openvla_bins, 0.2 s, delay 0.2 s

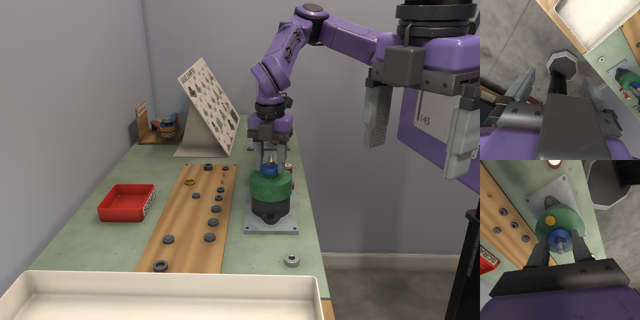R 72 13 900, 3 92 40, 94 11 -32, 43. L 193 -12 427, 3 92 40, -51 -33 80, 94. Base. Camera 500, -3 -91 -41

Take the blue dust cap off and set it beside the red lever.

128 111 126 128 128 128 91 128 128 128 128 128 128 255 128 128 128
